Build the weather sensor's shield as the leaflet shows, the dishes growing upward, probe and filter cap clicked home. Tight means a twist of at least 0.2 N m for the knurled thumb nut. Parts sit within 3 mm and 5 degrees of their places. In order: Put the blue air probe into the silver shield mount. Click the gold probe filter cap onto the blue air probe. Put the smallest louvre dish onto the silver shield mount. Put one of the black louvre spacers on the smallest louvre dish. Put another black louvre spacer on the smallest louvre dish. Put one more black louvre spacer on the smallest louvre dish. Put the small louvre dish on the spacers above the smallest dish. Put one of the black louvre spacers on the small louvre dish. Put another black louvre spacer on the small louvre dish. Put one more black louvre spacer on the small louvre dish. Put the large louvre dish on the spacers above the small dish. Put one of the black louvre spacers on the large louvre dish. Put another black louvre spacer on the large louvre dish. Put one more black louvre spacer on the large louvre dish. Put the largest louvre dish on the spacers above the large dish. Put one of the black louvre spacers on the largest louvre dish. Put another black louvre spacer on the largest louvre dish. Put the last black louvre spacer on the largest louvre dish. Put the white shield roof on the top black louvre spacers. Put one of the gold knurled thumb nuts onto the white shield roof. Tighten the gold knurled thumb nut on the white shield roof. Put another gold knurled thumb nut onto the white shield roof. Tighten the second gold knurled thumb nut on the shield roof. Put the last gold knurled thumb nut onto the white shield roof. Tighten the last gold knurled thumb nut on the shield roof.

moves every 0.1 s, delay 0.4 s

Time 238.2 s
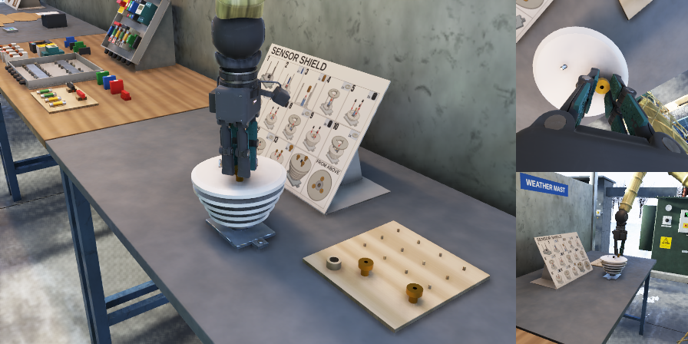C526 R491598463500600500447500415021e489432409

hold
hold
hold
R499499500499513500500
R499499500499527500500
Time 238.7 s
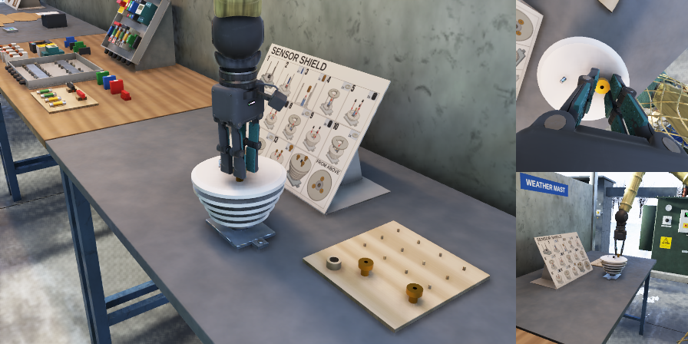C526 R491598463500600501438500421021e488431410

R499499500499533499500
R499499500499532499500
R499499500500521500500
hold
hold
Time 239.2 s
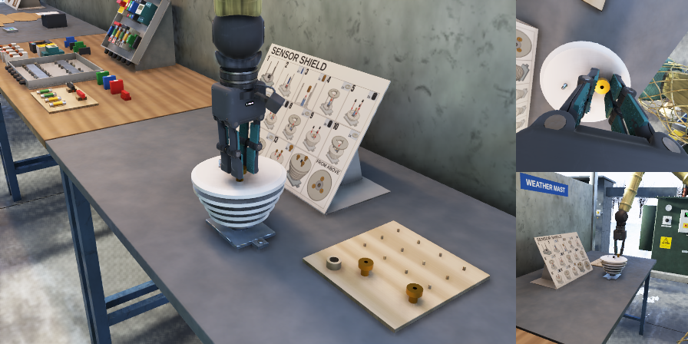C526 R491598463500600500417500444022e482429416

R499499500499488500510
R499499500499473500500
R499499500500457500500e519507479
R500500500501447500500e525511471
R500500500500453500500
